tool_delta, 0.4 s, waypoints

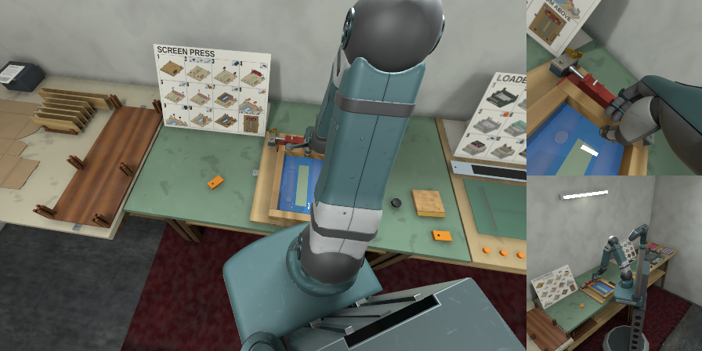R 154 702 508, -3 100 0, 16 0 99, 17, tips 16 31 124, 24 63 125, 7 62 125. Base. Camera 766, 0 87 50, 100 0 0

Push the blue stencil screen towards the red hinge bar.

R500485509501500500488t500506500i500494500m500492500 B500500500
